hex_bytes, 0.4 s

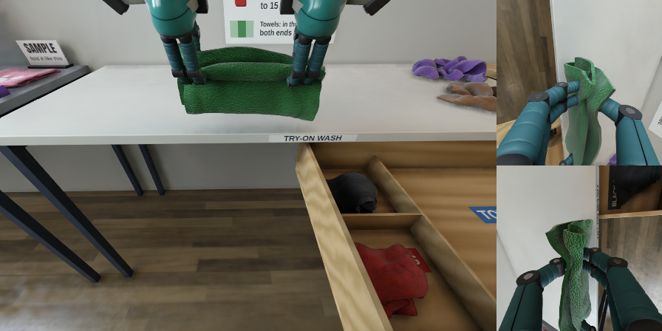R 88 104 372, 1 89 45, -1 45 -89, 7, tips 0 -19 145, 12 4 146, -12 6 146. L -94 102 378, 0 88 47, 2 -47 88, 8, tips 0 19 145, 12 -6 146, -12 -6 145. Base. Head 0 40. Camera 1051, 0 64 76, 100 0 0

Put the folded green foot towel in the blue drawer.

800800800800800800FFF800800800800800800800800800800800800800800800FFF8008008008008008008008008008004E0800800800
